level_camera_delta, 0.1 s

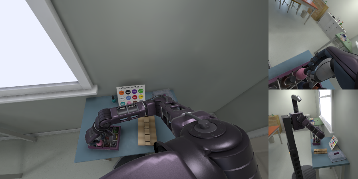R -200 601 112, 1 100 -1, -89 0 -46, 9, tips 12 29 104, 20 50 105, 5 51 105, -9 36 47, -18 35 43. Base. Camera 718, 0 80 60, 100 0 0

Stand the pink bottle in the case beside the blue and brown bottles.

R500526500500500500491t501510497i499496499m500495498r500500500l500500500 B500500500
